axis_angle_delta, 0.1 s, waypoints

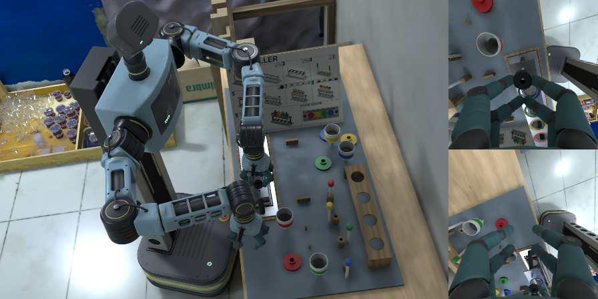R 461 -361 245, 0 0 -100, -100 1 0, 27, tips 18 -22 131, 19 22 131, -19 22 131, -19 -22 131. L 428 -122 197, 0 0 -100, -100 -8 0, 23, tips 19 18 131, 19 -20 131, -19 -6 127, -19 8 127. Base. Camera 764 -1027 1601, -27 56 -79, 96 26 -14

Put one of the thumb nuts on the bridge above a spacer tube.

right position: 0.0 0.0 0.0; rotation: -0.97 0.23 0.04 0.1; gripper: 2.8; thumb: 0.0 -0.1 0.0; index: 0.0 0.0 0.0; middle: 0.0 -0.1 0.0; ring: 0.0 0.0 0.0
left position: 0.1 0.0 -2.6; rotation: -0.97 0.22 -0.06 0.6; gripper: 0.7; thumb: 0.0 -0.8 -0.2; index: 0.0 1.7 -0.6; middle: 0.0 0.3 -0.1; ring: 0.0 -0.3 -0.1
base: 0.0 0.0 0.0
